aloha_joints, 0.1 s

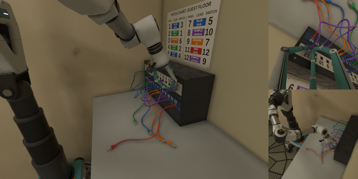R joints 94 43 -114 102 64 -54 -24, 706 -181 1013, 43 8 -90, -9 100 4, 6, tips 0 -21 198, 5 1 200, -3 0 199. Torso joints 482. Base. Camera 395 -685 1262, 22 89 -40, 96 -27 -6
[1.645, 0.749, -1.986, 1.782, 1.123, -0.940, -0.419, 0.03, 0.000, -0.021, 0.198, 0.005, 0.001, 0.200, -0.003, 0.000, 0.199, 0.482, 0.000, 0.000, 0.000]

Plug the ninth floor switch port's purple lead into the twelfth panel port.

[1.650, 0.744, -2.001, 1.786, 1.083, -0.934, -0.372, 0.09, 0.000, -0.008, 0.195, -0.016, -0.009, 0.190, 0.016, -0.009, 0.190, 0.481, 0.000, 0.000, 0.000]
